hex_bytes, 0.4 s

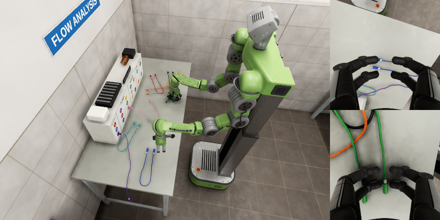R 88 1286 1167, 0 100 0, 95 0 -30, 18, tips 19 -17 131, 18 17 131, -18 16 131, -18 -16 131. L -25 1147 608, 0 100 0, 7 0 -100, 26, tips 18 21 130, 18 -21 131, -18 -21 131, -18 21 130. Base. Camera 1284, 0 78 63, 100 0 0

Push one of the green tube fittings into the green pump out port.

800800800800800800F448008408028007B48018007D87FC8008287FC800800800800800800CC0800800800800800800800800800800800800800800800
